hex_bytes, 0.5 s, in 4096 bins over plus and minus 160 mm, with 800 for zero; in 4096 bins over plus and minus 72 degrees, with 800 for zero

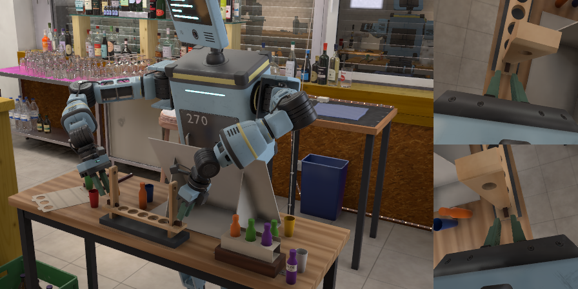R -383 685 1576, 40 88 -25, -52 0 -85, 22. L -95 683 1397, -35 91 21, 52 0 86, 22. Base. Camera 791, 0 31 95, 100 -1 0

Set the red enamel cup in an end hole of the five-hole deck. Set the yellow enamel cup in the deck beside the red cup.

3DC5E85E380176E80479347577C2AE7E97BD872793800800800
